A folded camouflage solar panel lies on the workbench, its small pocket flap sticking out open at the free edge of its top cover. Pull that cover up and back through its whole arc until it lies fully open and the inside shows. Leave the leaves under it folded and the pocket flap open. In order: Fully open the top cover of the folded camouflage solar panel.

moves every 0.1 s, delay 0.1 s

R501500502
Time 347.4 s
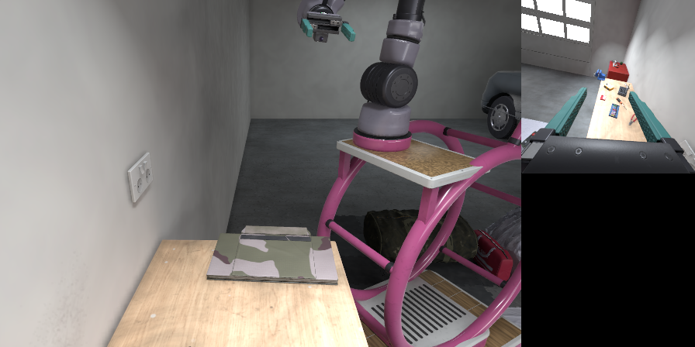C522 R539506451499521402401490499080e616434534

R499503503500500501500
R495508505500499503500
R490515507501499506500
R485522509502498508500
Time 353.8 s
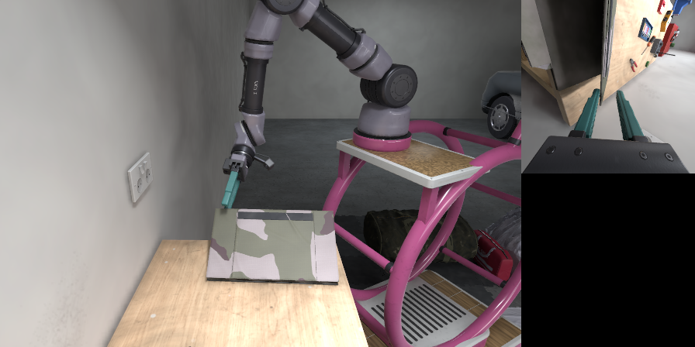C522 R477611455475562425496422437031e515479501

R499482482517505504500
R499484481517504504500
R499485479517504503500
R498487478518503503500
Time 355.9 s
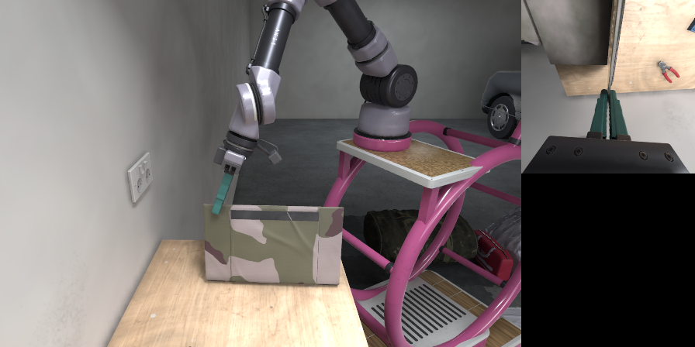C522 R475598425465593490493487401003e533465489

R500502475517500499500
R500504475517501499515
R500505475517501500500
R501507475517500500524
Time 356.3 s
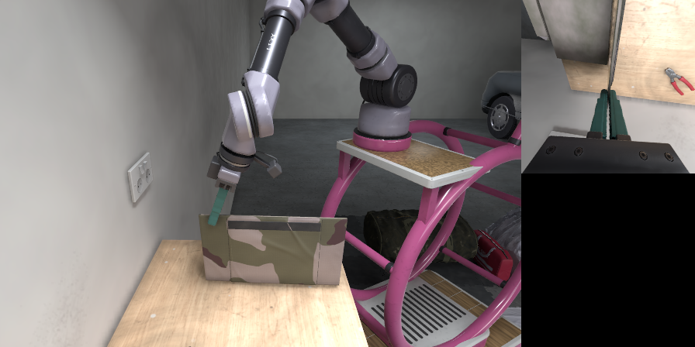C522 R475599414466593515493514401008e531476476

R501509475517500500500
R500511475517499501512e501557455
R502516471515498504500e501564458
R502521468512497508500e507566459
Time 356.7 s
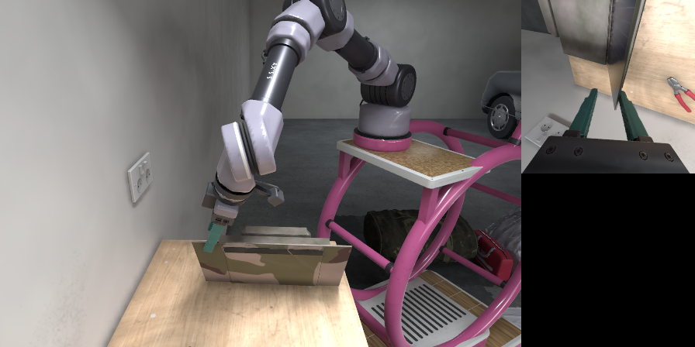C522 R475603402466586538494538408040e531494458

R502527469507495511500
R503532471503493513500
R503536475501492514500
R503538479500493514500
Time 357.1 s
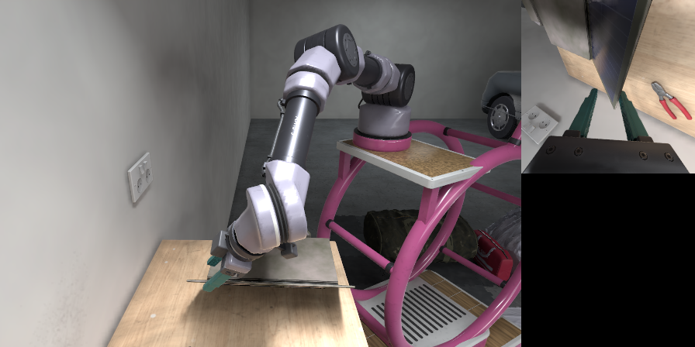C522 R476615388450575543494546412040e536516443

R502537485499494511500
R501535490499496507500
R500529495
R501524498500499501500
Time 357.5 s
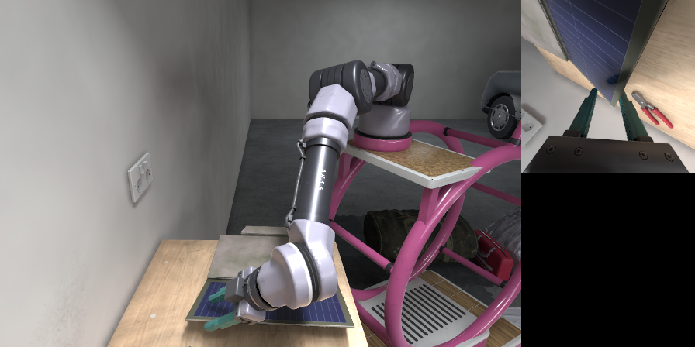C522 R476631381437567539493545411040e543532435

R501516499
R500510499
R500504500
R500501501
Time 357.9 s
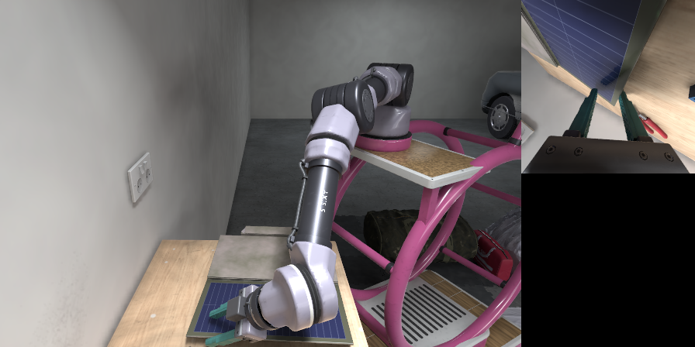C522 R476638380437567539494546411040e545541434

hold
hold
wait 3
R500498503
hold
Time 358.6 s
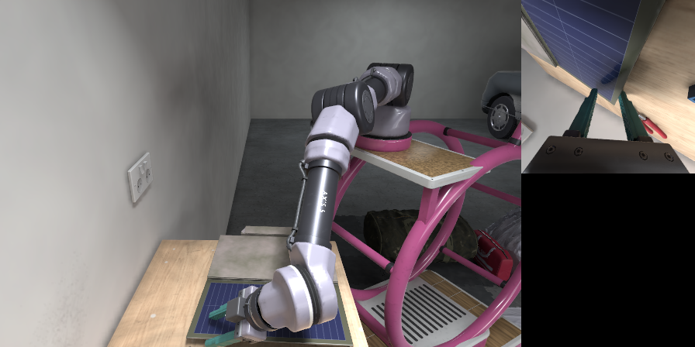C522 R476638379437567539494545411040e545542434

hold
hold
R501500499
R501500496
R501499493
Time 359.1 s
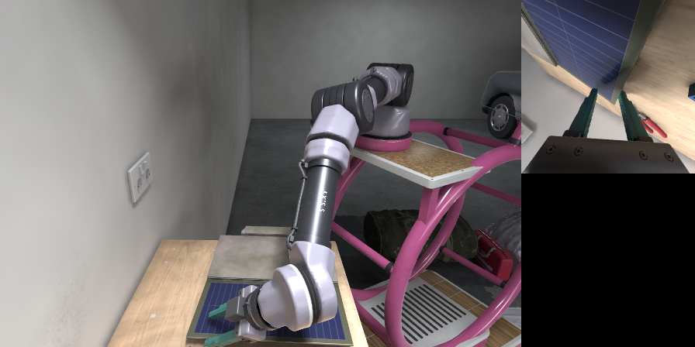C522 R476637379437567539494545411040e545542434

R502497492500500500540
R507487490
R513474490
R519464491
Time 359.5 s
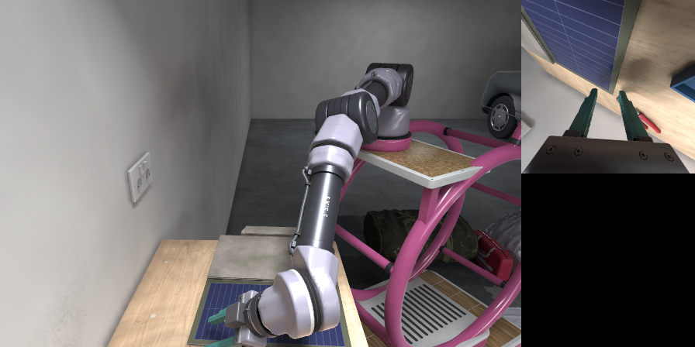C522 R477635374437567539494546411039e547547432

R521460494
R519462496
R516468497
R512477498
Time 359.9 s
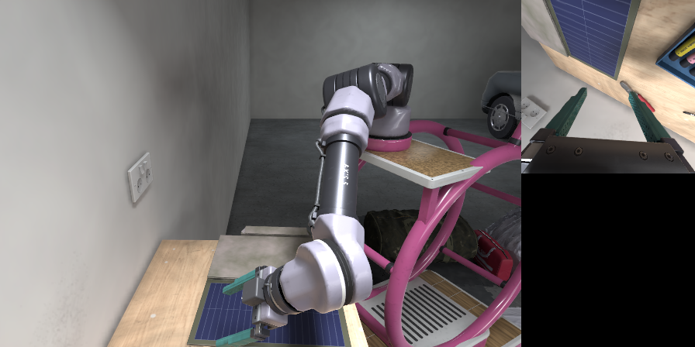C522 R485619370437567538494545411080e550532431

R508486500
R504494502
hold
hold
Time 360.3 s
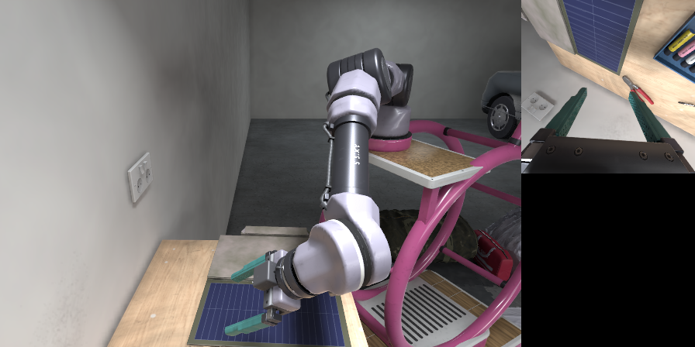C522 R488612369437567539494545411080e551527431

R501500502
hold
hold
hold
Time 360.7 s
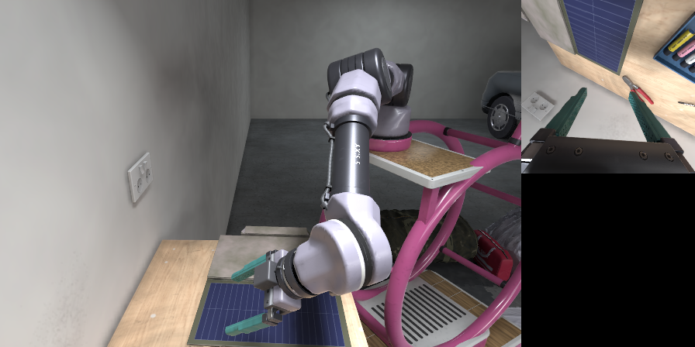C522 R488612369437567539494546411080e551527431

hold
hold
hold
hold
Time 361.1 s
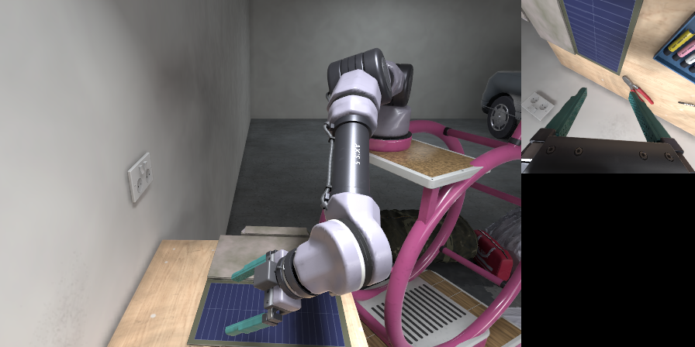C522 R488612369437567539494546411080e551527431

done
